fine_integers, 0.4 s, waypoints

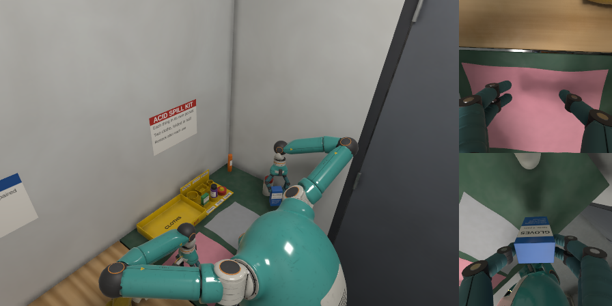R 250 -418 160, -11 14 -98, -76 -65 0, 51, tips 0 -34 145, 12 34 147, -12 34 147. L 323 160 55, -2 0 -100, 100 -2 -2, 76, tips 0 47 145, 12 -46 146, -12 -46 146. Base. Camera -213 652 1117, 49 -68 -55, -80 -60 3
24958,-41753,16050,-27689,12788,2517,5083,0,-3436,14532,1151,3356,14654,-1152,3358,14660,32296,15950,5488,-22321,-21839,191,7569,0,4679,14516,1151,-4600,14650,-1152,-4600,14650,0,0,0

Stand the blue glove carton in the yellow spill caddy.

31764,-39658,19660,-24471,17691,2276,3600,0,-2472,14363,1152,2587,14551,-1152,2581,14556,32324,15929,5455,-22314,-21834,200,7609,0,4689,14511,1151,-4549,14682,-1151,-4549,14681,0,-2,0
